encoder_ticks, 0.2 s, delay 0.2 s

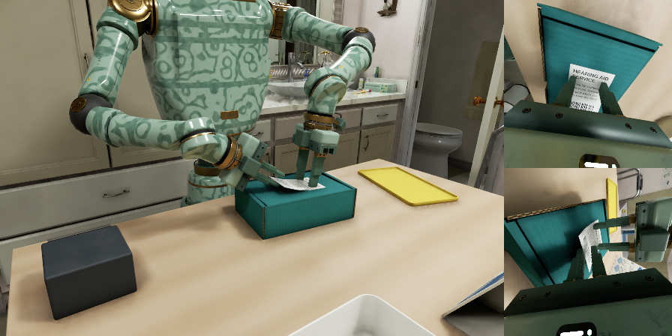R joints 34 30 -46 87 109 -64 43, 467 -49 101, 9 84 -53, 5 53 85, 13. L joints 80 17 -102 81 105 -75 -9, 476 33 88, -1 -17 -98, 100 -9 0, 44. Torso joints 388. Base. Camera 1047 -460 372, -81 49 -33, 51 86 0
2440,2393,1524,3041,3284,1320,2533,13,2963,2245,889,2966,3238,1198,1941,44,388,0,0,2048

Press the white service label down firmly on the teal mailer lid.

2427,2452,1550,3067,3340,1295,2514,22,2958,2242,889,2955,3243,1197,1932,44,388,0,0,2048
